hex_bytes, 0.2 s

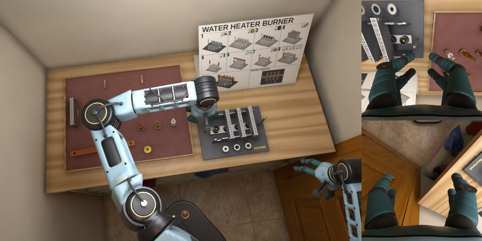R 462 942 88, 0 100 0, -68 0 73, 112, tips 19 -66 131, 19 66 131, -19 66 131, -19 -66 131. L 76 920 310, 2 100 1, -99 2 -13, 26, tips 18 21 131, 19 -21 131, -19 -21 131, -19 21 131. Base. Camera 1077, 0 95 30, 100 0 0

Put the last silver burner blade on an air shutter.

8038047FE800800800000800800800800800800800800800800800800745AD383D800800800C4C800800800800800800800800800800800800800800800
